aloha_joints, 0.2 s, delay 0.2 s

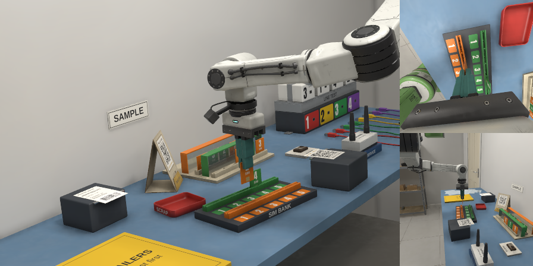R joints -112 73 98 95 -72 -83 102, 557 394 132, 0 0 -100, 100 4 0, 2. Torso joints 519. Base. Camera -553 1435 607, 75 -61 -25, -65 -76 -8
[-1.950, 1.269, 1.717, 1.657, -1.259, -1.455, 1.781, 0.02, 0.519, 0.000, 0.000, 0.000]

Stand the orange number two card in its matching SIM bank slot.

[-1.963, 1.218, 1.761, 1.601, -1.205, -1.404, 1.826, 0.00, 0.519, 0.000, 0.000, 0.000]
